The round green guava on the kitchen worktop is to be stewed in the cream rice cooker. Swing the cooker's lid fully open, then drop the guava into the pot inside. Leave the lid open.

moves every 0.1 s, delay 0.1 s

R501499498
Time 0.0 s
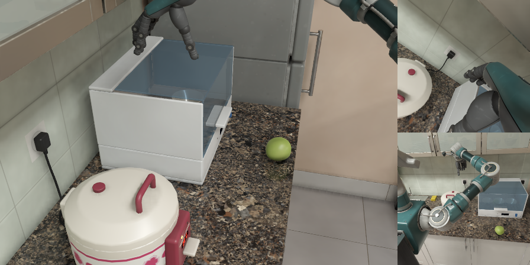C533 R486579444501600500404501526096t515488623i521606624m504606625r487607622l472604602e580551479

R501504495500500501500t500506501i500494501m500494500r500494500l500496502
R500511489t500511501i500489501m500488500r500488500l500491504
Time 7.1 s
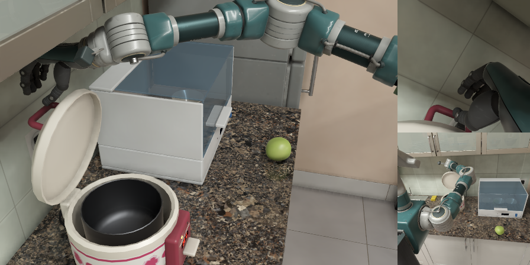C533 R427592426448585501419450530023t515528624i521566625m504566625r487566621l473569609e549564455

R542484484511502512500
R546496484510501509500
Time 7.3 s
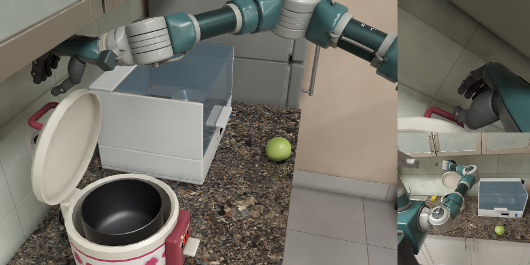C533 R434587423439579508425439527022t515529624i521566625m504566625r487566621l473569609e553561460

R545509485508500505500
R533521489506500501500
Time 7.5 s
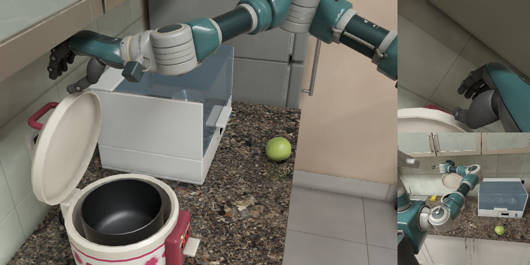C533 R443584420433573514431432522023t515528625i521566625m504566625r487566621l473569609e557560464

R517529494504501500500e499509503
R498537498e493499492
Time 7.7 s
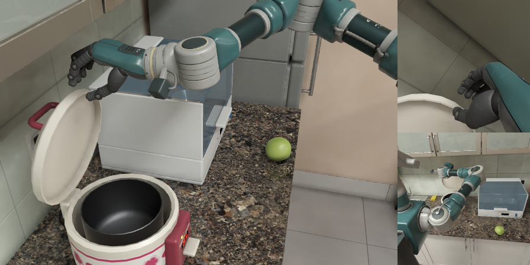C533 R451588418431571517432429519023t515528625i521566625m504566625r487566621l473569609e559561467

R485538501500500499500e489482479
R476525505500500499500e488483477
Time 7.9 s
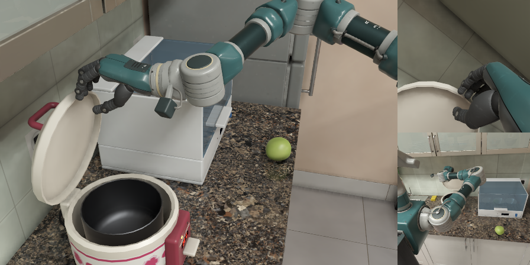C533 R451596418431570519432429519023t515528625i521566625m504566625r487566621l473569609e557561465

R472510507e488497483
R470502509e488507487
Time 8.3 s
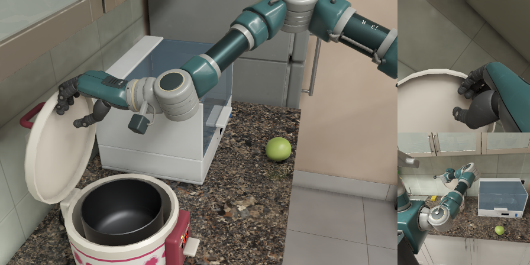C533 R439602422432571519432429519023t515528625i521566625m504566625r487566621l473569609e552558457

R470496507
R477496504
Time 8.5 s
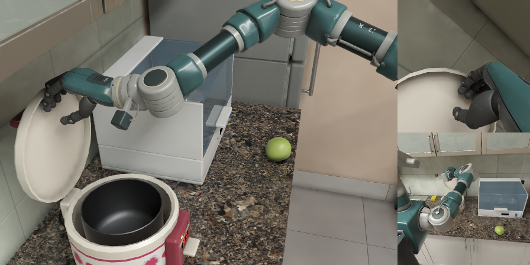C533 R432602424432571519432429519023t515528625i521566625m504566625r487566621l473569609e549560454

R486497502
R494498501
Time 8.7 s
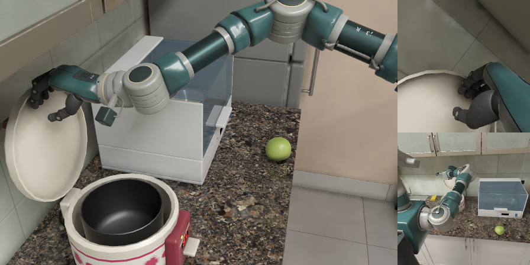C533 R426602425432571519432430519023t515528625i521566625m504566625r487566621l473569609e547561451

hold
R501499498
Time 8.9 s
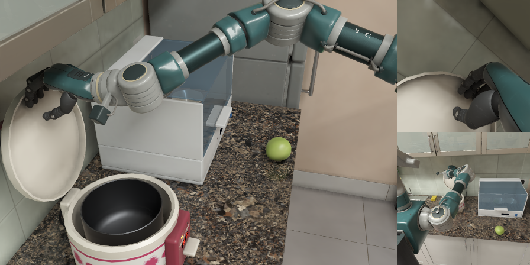C533 R425601426432571519432429519023t515528625i521566625m505566625r487566621l473569609e547562451

R501499498
R502500498t500497500i500503500m499503500r500503500l500502500
R511501497499501498500t500491500i500508500m499508500r500508500l500508500
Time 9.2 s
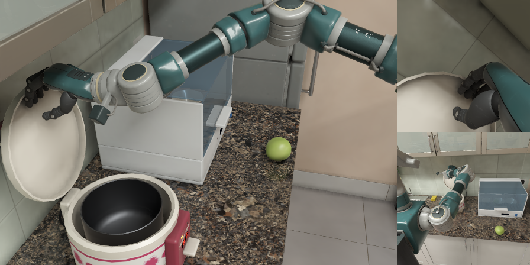C533 R424601426432571519432429519023t515528625i521566625m505566625r487566621l473569609e547562450

R522501495498503496500t500486500i500513500m500514500r500513500l500512500
R535502492497504495500t501483500i500517500m500517500r500517500l500516500
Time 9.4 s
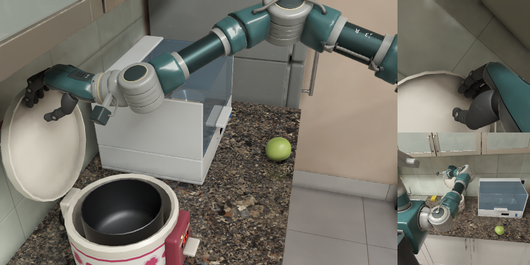C533 R426602425433572519431430520029t514525625i521569625m504569625r487569621l473571609e547561451

R544504492496505493500t501482500i500518500m500518500r500517501l500514500
R550506495496506492500t500482500i500518500m500517500r500517500l500513498
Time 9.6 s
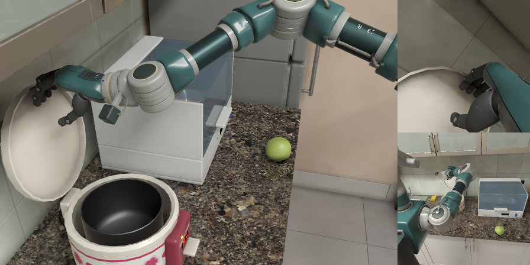C533 R433602424436574519429433523049t515515625i521578625m504579625r487579621l473581609e550559454

R553508500495506491500t500482499i500518500m500517500r500517500l500512496e520485518
R553509506495506491500t500484498m500516500r501514500l500512495
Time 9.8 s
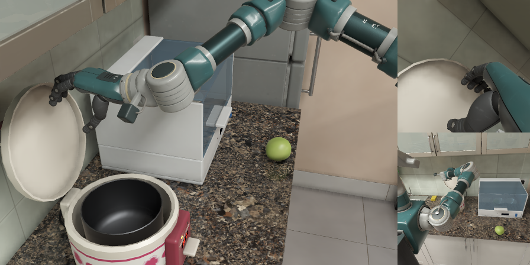C533 R444604424441578519427438528071t515504625i521590625m504590625r487590622l472590609e554555458

R552509512496505491500i500508499l500509496
R551511518496505492500i500504499r500506500l499507496
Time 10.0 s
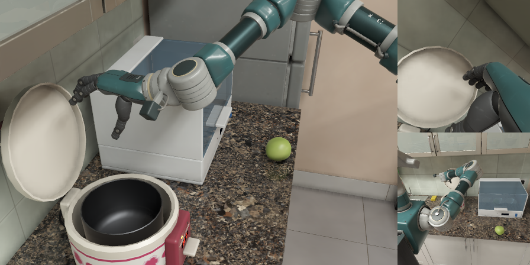C533 R455606425446582519425443534093t515493624i521602625m504601625r487601622l472598606e559552462

R549511522496505493500
R547512525496504493500
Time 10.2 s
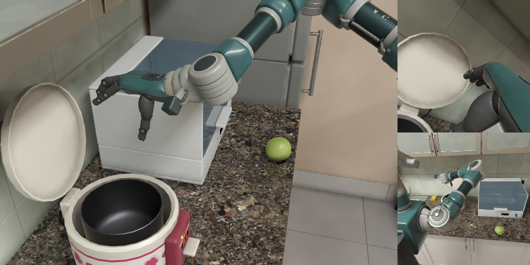C533 R466608429451586518423448538096t515488623i521604625m504606625r488605622l472602603e565551468

R546511527497504493500
R546512528497504494500l500500501e538503526
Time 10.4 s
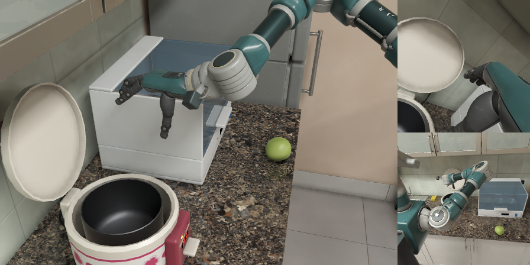C533 R476610435456588517422453542096t515488623i521605625m504606625r487607622l472604602e572552474

R546511527497504494500e540507526
R546511527497504494500e544520529
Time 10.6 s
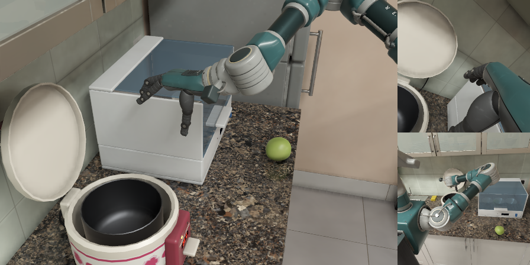C533 R486613441460590516422457545096t515488623i521605625m504606625r487607622l471605602e580552480

R545512528497504494500e547524527
R545512528497504494500e550528524
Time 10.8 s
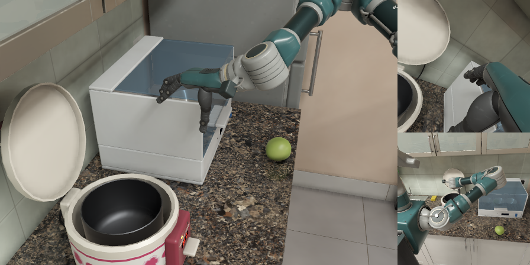C533 R496615447464592515421462548096t515488623i521605625m504606625r487607622l472603603e589556486

R545511528497504494500l500502499e553531520
R545511527497504494500e556533516
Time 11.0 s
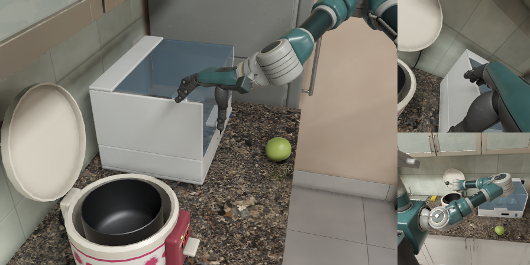C533 R506618454469594514421466552096t515488623i521605625m504606625r487607622l472603603e600562491

R545511527497504494500e557535510
R545511528497505494500
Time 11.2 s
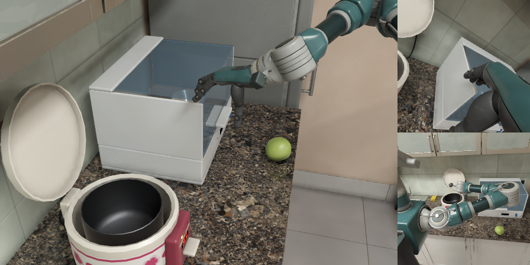C533 R516621460473596512421471555096t515488623i521605625m504606625r487607622l472604602e612569494

R545512529497505494500
R543514528497504494500
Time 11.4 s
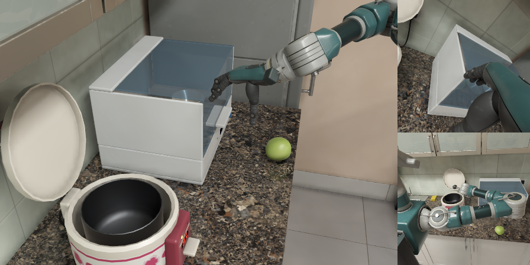C533 R526623466478597511422476558096t515488623i521605625m504606625r487607622l472605602e624576496

R541516529497504494500
R539521530497504494500
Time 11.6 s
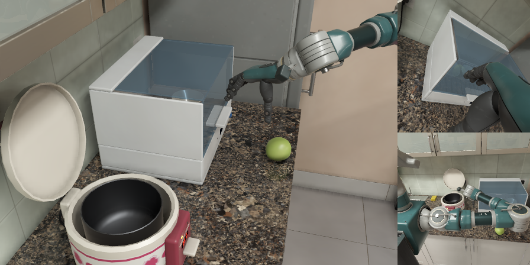C533 R535626473482598509423481561096t515488623i521605625m504606625r487607622l472605602e636584494

R537525531498504495500e548532479
R533528532498503495500
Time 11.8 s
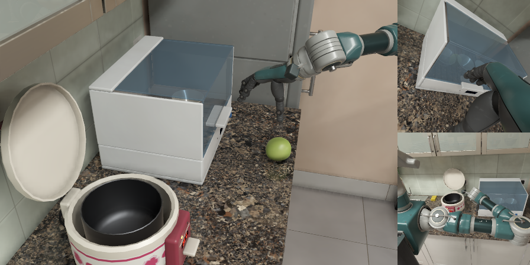C533 R544631479487599507424486564096t515488623i521605625m504606625r487607622l472605602e647590491

R529531532498503496500
R525536532498503496500
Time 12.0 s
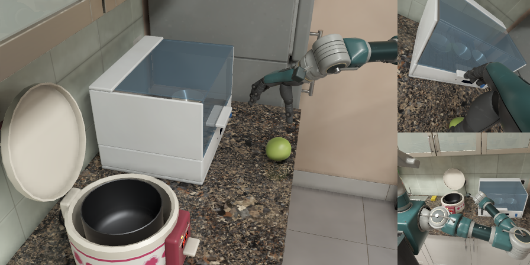C533 R551637486490599505425489566096t515488623i521605625m504606625r487607622l472605602e656596486

R522538532498503496500e518509487
R517540531498503496500e510504493
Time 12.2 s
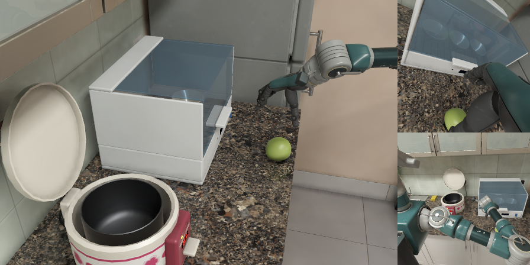C533 R557644494493600503426493567096t515488623i521605625m504606625r487607622l472605602e662598483

R513540530499503497500e503493500
R510536525499502497500e498485505
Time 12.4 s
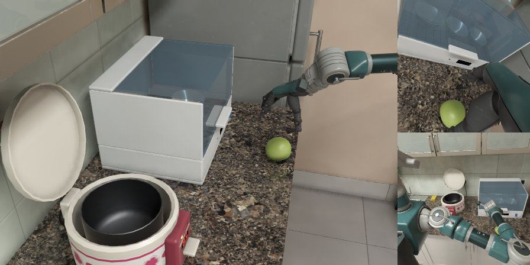C533 R561653501497600501428496569096t515488623i521605625m504606625r487607622l472605602e665599481

R508529519e495484506
R505518512500501499500e494489505
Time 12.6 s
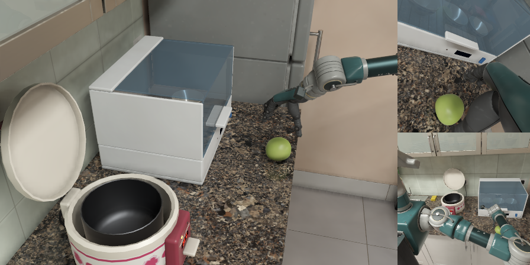C533 R564662506499600500429499570096t515488623i521605625m504606625r487607622l472605602e664596482

R503510507
R501504502
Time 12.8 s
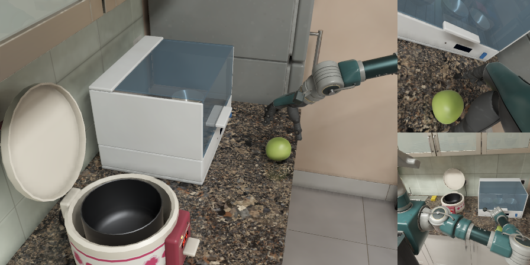C533 R565666510500600500429500570096t515488623i521605625m504606625r487607622l472605602e663593483

hold
hold
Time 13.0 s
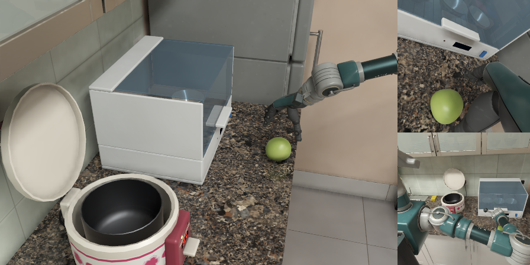C533 R565667511500600500429500571096t515488623i521605625m504606625r487607622l472605602e662593484

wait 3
R499500499
hold
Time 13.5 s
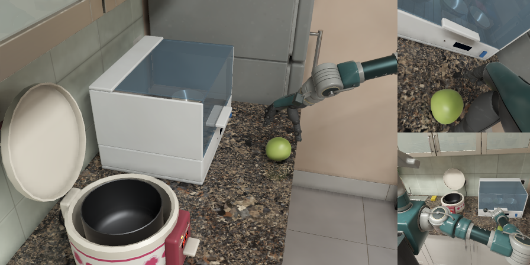C533 R565667511500600500429500571096t515488623i521605625m504606625r487607622l472605602e662593484

hold
hold
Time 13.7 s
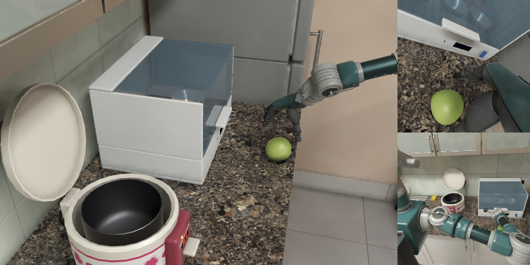C533 R565667511500600500429500571096t515488623i521605625m504606625r487607622l472605602e662593484

hold
R500507500
R499515501e490490507
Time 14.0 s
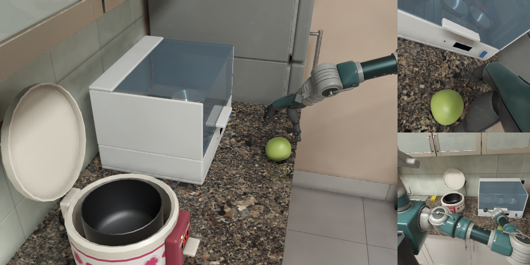C533 R565667511500600500429500571096t515488623i521605625m504606625r487607622l472605602e662593484

R499524502e482486511
R498529502e478488512
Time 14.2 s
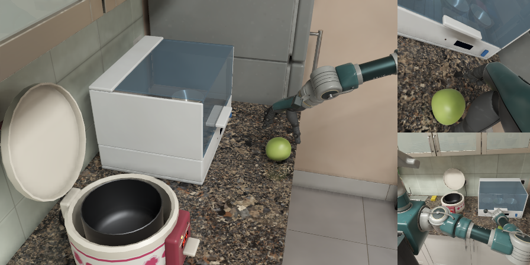C533 R565671511500600500429499571096t515488623i521605625m504606625r487607622l472605602e660592485

R499530501e478491511
R500526499500500500500e478493510
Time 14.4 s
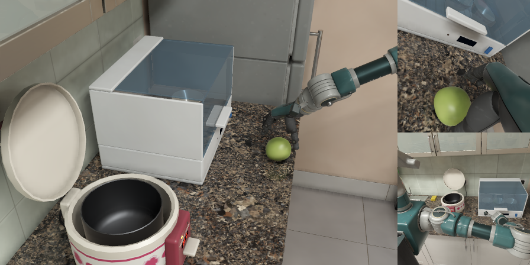C533 R564677512500600500429500571096t515488623i521605625m504606625r487607622l472605602e655589488

R501520498e483496507
R501513498e488498505
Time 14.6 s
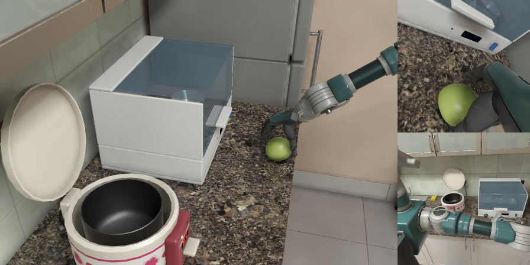C533 R564683512500600500429500571096t515488623i521605625m504606625r487607622l472605602e651587490

hold
R501501499
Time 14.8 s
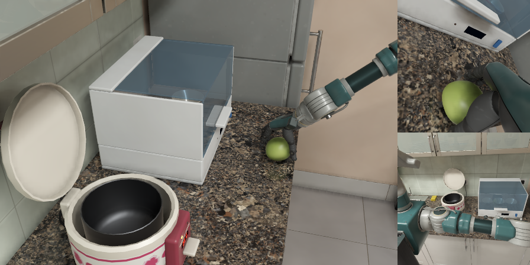C533 R564686512500600500429500571096t515488623i521605625m504606625r487607622l472605602e648587491

hold
hold
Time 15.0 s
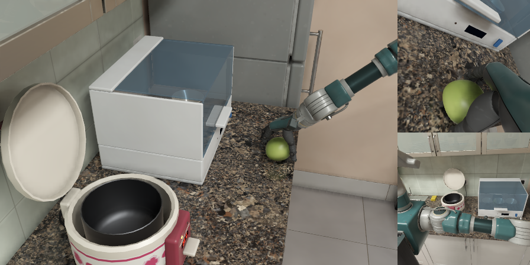C533 R564687512500600500429500571096t515488623i521605625m504606625r487607622l472605602e648587491

hold
Rt500509501i500496501m500496500r500496500l500497502
Rt500510501i500495501m500495500r500495500
Rm500495500l500497502
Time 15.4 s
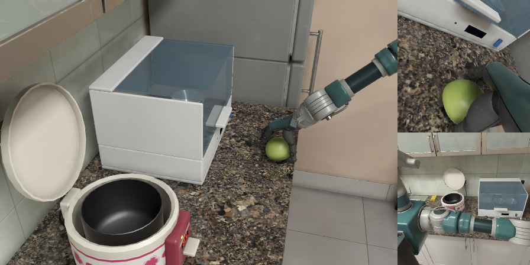C533 R564687512500600500429500571096t515490623i521603625m504605625r487606622l472604602e648587491

Rt500507500i500502499m500495500r500496500l500496502
Rt500507500i500507498m500495500r500496500
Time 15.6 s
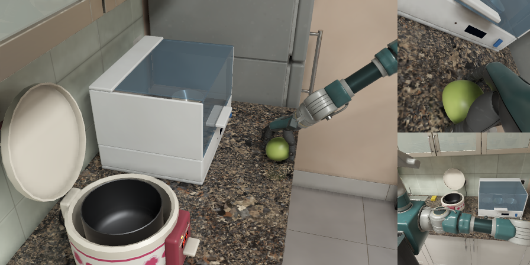C533 R564687512500600500429500571087t515497624i521597627m504602625r487602622l472602604e648587491

Rt500507500m500495500r500496500l500497502
Rt500508500m500495500r500496500
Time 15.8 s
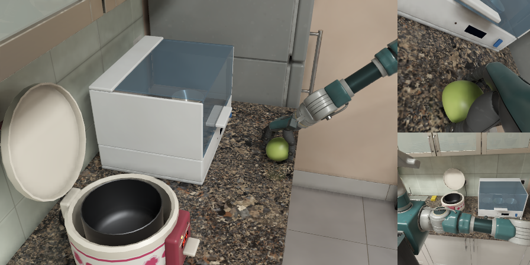C533 R564687512500600500429500571082t515501624i521597627m504598625r487600622l472599605e648587491

Rt500508500m500495500r500496500l501498501
Rt500503500m500495500r500496500l501495502
